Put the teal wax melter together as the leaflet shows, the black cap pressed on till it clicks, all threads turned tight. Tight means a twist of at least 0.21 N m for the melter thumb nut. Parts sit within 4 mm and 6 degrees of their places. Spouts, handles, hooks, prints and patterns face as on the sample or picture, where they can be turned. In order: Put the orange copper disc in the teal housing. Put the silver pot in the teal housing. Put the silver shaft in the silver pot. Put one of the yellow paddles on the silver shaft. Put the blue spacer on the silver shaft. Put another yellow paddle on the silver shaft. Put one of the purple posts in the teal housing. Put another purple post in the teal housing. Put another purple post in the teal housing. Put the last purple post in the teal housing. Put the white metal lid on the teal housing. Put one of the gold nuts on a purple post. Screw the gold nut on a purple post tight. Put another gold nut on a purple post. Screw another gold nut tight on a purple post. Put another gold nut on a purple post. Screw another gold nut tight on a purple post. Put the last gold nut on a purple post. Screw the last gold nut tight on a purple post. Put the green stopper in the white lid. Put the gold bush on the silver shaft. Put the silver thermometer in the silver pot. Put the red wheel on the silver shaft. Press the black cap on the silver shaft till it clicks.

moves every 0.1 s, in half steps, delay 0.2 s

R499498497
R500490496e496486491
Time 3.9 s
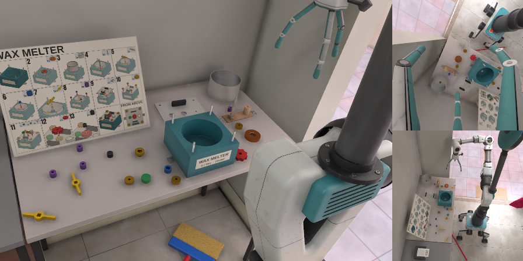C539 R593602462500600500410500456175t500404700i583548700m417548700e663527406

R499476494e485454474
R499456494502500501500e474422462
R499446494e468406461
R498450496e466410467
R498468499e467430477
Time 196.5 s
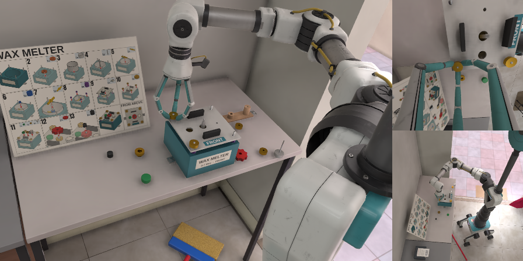C539 R503658453500600500486500401020t500483699i515507698m487509698e591583460

Rt501538484
Rt501538484
Rt501538484
Rt501538484i446483470m539462471
R499494496500504500500t501538484
R499494496500508500500t501538484
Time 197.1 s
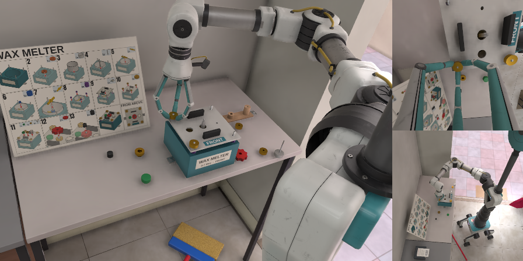C539 R503658453500600500483500401020t500483699i515507698m487509698e591582460

R499494496500512500500t501538484
R499494496500512500500t502537484
R499494496500512500500t502537484
R499494496500512500500t502537484
R499494496500512500500t502537484
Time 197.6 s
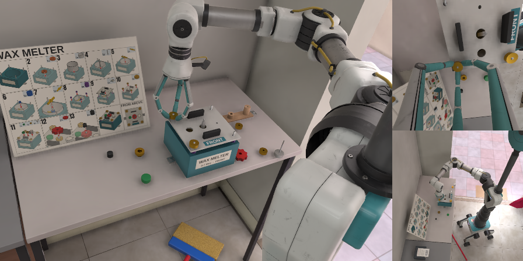C539 R503658453500600500479500402020t500483699i515508698m487508698e591582460

Rt502537484
Rt502537484m539462471
Rt502537484
Rt502537484i446483469
Rt502537484
R501494494500502500500t501529489i460482480m534475481
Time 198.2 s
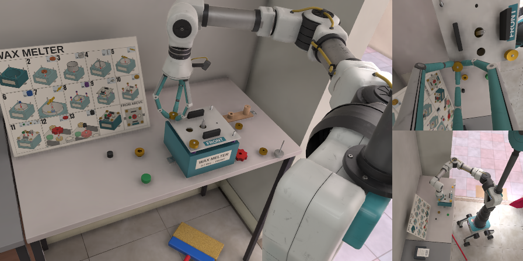C539 R503658453500600500474500403020t500483699i515508698m487508698e591582460

R501494494500494500500t500510497i485495495m511489495
R501492494500486500500t500499500i500501500m499500500
R502492496500486500500t500499500i500502500
R502494496500490500500t500499500i501502500m498500500
Rt500499500i501501500m498501500
Rt500496500i504502500m495503500
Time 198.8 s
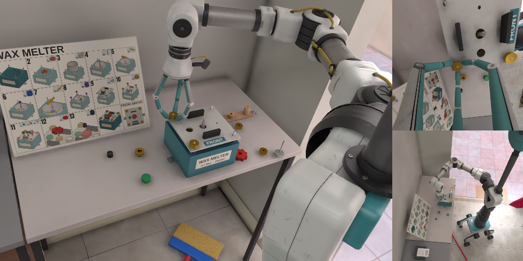C539 R503657453500600500480500402025t500480699i517509699m485510699e591582460

Rt500495500i504503500m495503500
hold
R508484501500496500500m498501500
R521462509500488500500
R549448524501478502500i501501500m499500500
